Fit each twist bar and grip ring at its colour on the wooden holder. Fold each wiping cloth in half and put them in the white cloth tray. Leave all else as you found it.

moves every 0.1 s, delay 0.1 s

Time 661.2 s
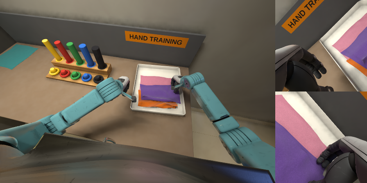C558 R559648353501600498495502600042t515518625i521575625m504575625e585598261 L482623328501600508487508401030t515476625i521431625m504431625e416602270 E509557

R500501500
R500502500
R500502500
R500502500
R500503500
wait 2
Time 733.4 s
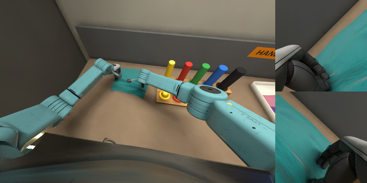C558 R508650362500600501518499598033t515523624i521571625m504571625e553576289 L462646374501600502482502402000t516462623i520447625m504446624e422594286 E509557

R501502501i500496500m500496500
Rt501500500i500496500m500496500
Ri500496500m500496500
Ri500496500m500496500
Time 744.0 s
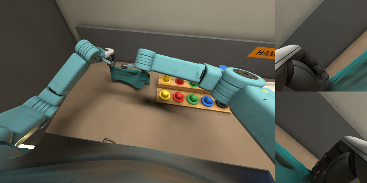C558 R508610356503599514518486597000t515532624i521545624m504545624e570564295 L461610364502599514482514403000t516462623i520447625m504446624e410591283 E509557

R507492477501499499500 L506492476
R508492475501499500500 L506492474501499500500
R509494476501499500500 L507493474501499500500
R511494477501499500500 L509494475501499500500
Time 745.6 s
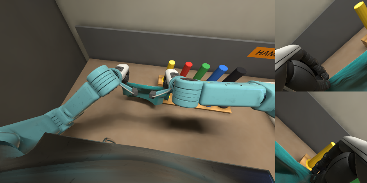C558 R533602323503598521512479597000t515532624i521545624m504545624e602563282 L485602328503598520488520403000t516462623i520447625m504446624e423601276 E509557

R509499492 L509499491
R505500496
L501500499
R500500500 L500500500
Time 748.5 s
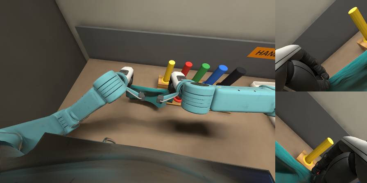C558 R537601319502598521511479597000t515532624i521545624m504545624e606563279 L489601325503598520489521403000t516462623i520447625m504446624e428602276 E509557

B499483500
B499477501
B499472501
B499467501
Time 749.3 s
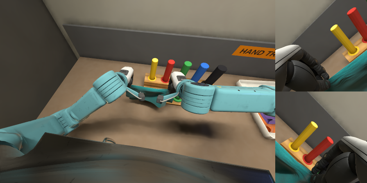C558 R537601319503598521511479597000t515532624i521545624m504545624e607563279 L489601325503598521489521403000t516462623i520447625m504446624e428602276 E509557

B497445501
B497441501
B497438501
B497435502
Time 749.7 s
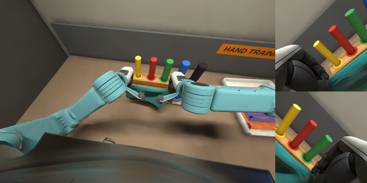C558 R537601319502598521511479597000t515532624i521545624m504545624e603563279 L489601325503598521489521403000t516462623i520447625m504446624e424602277 E509557

B497433502
B497432502
B497430501
B497429501
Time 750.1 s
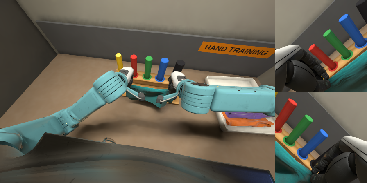C558 R537601319502598521511479597000t515532624i521545624m504545624e603563279 L489601325503598521489521403000t516462623i520447625m504446624e424602277 E509557

B497428502
B497428502
B497428502
B497429501
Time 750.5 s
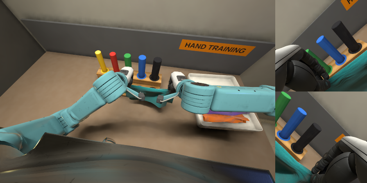C558 R537601319502598521511479597000t515532624i521545624m504545624e603563279 L489601325503598521489521403000t516462623i520447625m504446624e424602277 E509557

B496430501
B496431502
B497433502
B497436501
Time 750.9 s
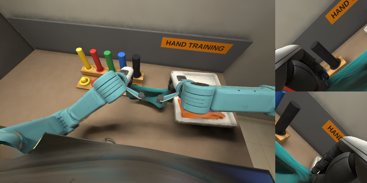C558 R537601319502598521511479597000t515532624i521545624m504545624e603563279 L489601325503598521489521403000t516462623i520447625m504446624e424602277 E509557

B497439501
B498443501
B498446501
B498450501
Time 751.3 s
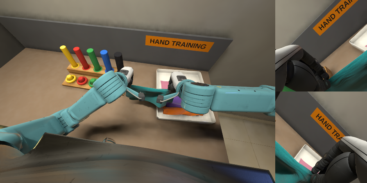C558 R537601319502598521511479597000t515532624i521545624m504545624e603563279 L489601325503598521489521403000t516462623i520447625m504446624e425602277 E509557

B498454502
B498458501
B498463501
B498469501
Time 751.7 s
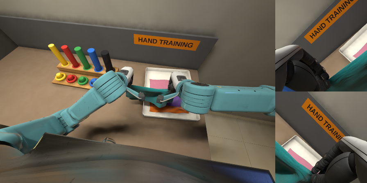C558 R537601319502598521511479597000t515532624i521545624m504545624e604563279 L489601325503598521489521403000t516462623i520447625m504446624e425602277 E509557

B499474501
B499479500
B499484500
B499490500
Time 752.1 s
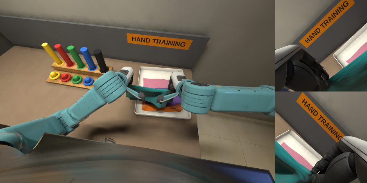C558 R537601319502598521511479597000t515532624i521545624m504545624e605563279 L489601325503598521489521403000t516462623i520447625m504446624e427602276 E509557

B500495500
hold
hold
hold
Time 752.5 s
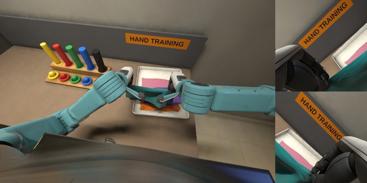C558 R537601319502598521511479597000t515532624i521545624m504545624e607563278 L489601325503598520489521403000t516462623i520447625m504446624e428602276 E509557

hold
hold
hold
hold
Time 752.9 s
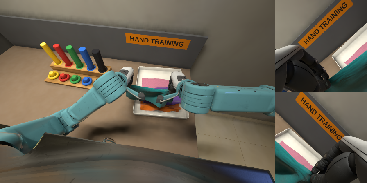C558 R537601319502598521511479597000t515532624i521545624m504545624e606563279 L489601325503598521489521403000t516462623i520447625m504446624e428602276 E509557

hold
hold
hold
R504500499499500500500 L504500498499500500500
R509500497498500500500 L509500495498500500500
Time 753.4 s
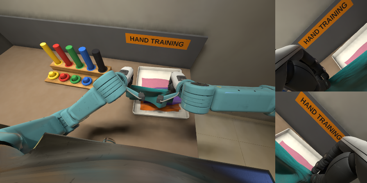C558 R537601319502598521511479597000t515532624i521545624m504545624e606563279 L489601325503598521489521403000t516462623i520447625m504446624e428602276 E509557

R514501495497499500500 L513501493498499501500
R517501494496499501500 L516501492497499501500
R519501494496499501500 L517501491496499500500
R519501493495499501500 L517501491496499500500
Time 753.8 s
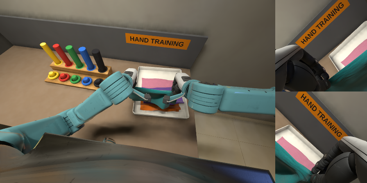C558 R542602317502599517510483598000t515532624i521545624m504545624e612561274 L494602322502598517490517402000t516462623i520447625m504446624e434603277 E509557

R519501493495499500500 L517501491497499501500
R519501494496499500500 L516501491497499501500e525504492
R518502494495499500500 L516502491496499500500e531508481
R517504493494499501500 L516503491496499500500e532508476
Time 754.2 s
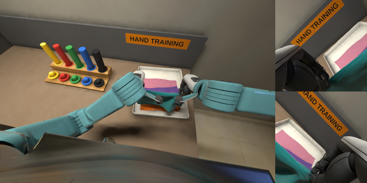C558 R550602315501599510509490599000t515532624i521545624m504545624e619558267 L501602318501599512491512401000t516462623i520447625m504446624e444603276 E509557

R513507494493499501500 L514506491495499501500e526505479
R509511495492500501500 L511510491494499501500e518503484
R504512496492500501500 L506513493494500501500
R501512497493500500500 L502513496494500500500
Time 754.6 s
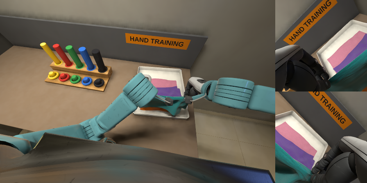C558 R556605312500600500508500600000t515532624i521545624m504545624e623556262 L507605314500600504493504400000t515462623i520447625m504446624e455606268 E509557

R500510497495500500500 L500511497495500500500
R500507498496500500500 L499507498497500500500
R500504499 L500504499e497500502
hold
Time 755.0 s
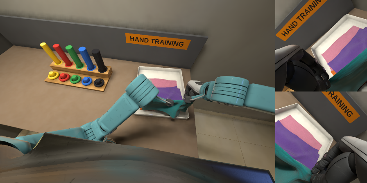C558 R556609310500600492508508599000t515532624i521545624m504545624e623557262 L508609312500600497492497400000t515462623i520447625m504446624e455607265 E509557

hold
hold
hold
hold
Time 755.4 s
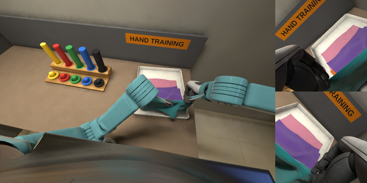C558 R556610310500600491508509599000t515532624i521545624m504545624e623557262 L508610312500600497493497400000t515462623i520447625m504446624e455607266 E509557

hold
hold
hold
hold
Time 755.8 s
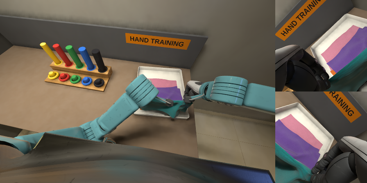C558 R556610310500600491508509599000t515532624i521545624m504545624e623557262 L508610312500600497492497400000t515462623i520447625m504446624e455607266 E509557

hold
hold
hold
hold
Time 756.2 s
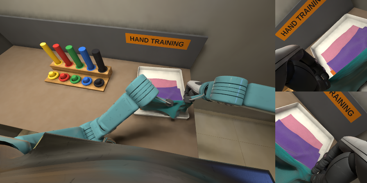C558 R556610310500600491508509599000t515532624i521545624m504545624e623557262 L508610312500600497492497400000t515462623i520447625m504446624e455607266 E509557

R500503501499500500500 L500503501499500500500
R500506503498500501500 L500506502498500500500e495499505
R500509505497500501500 L500509504498500501500e492498507
R500510506496500501500 L500511505498500501500e493499506
R501511507496500500500 L500512507497500500500e495500504
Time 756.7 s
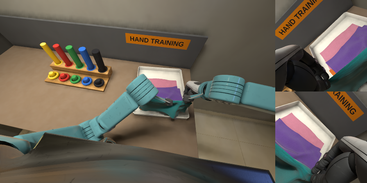C558 R556612311499599489508511599000t515532624i521545624m504545624e622557262 L508611313500600495493495400000t515462623i520447625m504446624e453606268 E509557

R501510509496500500500 L500510509
R501508511496500501500e496498507 L500507510498500500500
R501507511497500501500 L501506511
R501506512497500500500 L501506512499500500500
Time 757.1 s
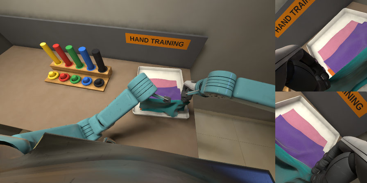C558 R556616315498598482508518598000t515532624i521545624m504545624e621558265 L508616316499600492492492401000t515462623i520447625m504446624e452606269 E509557

R502506512497500500500 L501506512499500500500
R501506513498500500500 L501505512499500500500
R501506512498500500500 L501506512498500500500e497496510
R501506512497500501500 L501506512e495495513
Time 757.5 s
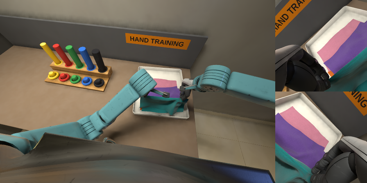C558 R557619320498598478507522597000t515532624i521545624m504545624e618558268 L508619321499599490493490401000t515462623i520447625m504446624e452605271 E509557

R501505513 L501505512499500500500e496495512
R502506512498500500500 L501506512499500500500e498496509
R502506512497500500500 L501506512499500500500
R501505511 L501505510499500500500
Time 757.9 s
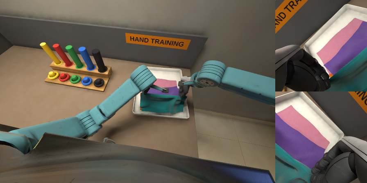C558 R557621325498597475507525596000t515532624i521545624m504545624e616559270 L509621326499599487492487401000t515462623i520447625m504446624e451603276 E509557

R501504510498500500500 L501504509499500500500
R501504507 L501503507
R500503505 L500502505
R500501502500500500500 L500501503
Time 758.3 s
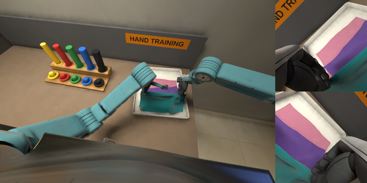C558 R557623329498596471507529595000t515532624i521545624m504545624e614560273 L509623330499599486493486401000t515462623i520447625m504446624e451602278 E509557

R500500501
hold
hold
R501502502499500500500 L500502502
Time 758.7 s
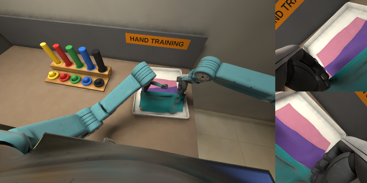C558 R557624329498596471507529595000t515532624i521545624m504545624e613560273 L509623331499599486493486401000t515462623i520447625m504446624e451602278 E509557

R501504505 L500505504499500500500
R501506508498500500500 L501507507
R501508510498500500500 L501508508499500500500
R501508511498500500500 L501508509499500500500
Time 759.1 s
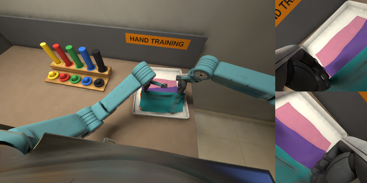C558 R558625331498595469507531595000t515532624i521545624m504545624e612560275 L509625333499599485493485401000t515462623i520447625m504446624e452601278 E509557

R501508511498500500500 L501508508499500500500
R502508511497500500500 L501509508499500500500
R502509511 L501510508498500500500
R502509511498500500500 L502509509
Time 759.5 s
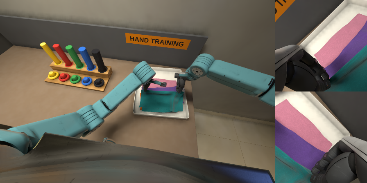C558 R558629336497594466507534594000t515532624i521545624m504545624e608562278 L510629336498599483493483402000t515462623i520447625m504446624e452600279 E509557

R501510510498500501500 L502509508
R501510509498500501500 L501510507499500500500e499497505
R502510508498500500500 L501510507e497495507
R502511508 L501510508499500500500e497495508
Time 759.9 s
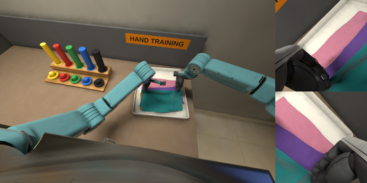C558 R558633340497593463507538592000t515532624i521545624m504545624e604563280 L510633340498598481493481402000t515462623i520447625m504446624e453599281 E509557

R501511508499500500500 L501510508499500500500e498495507
R501511508499500500500 L501510507
R501511508499500500500 L501509507
R501511507498500500500 L501510506499500499500
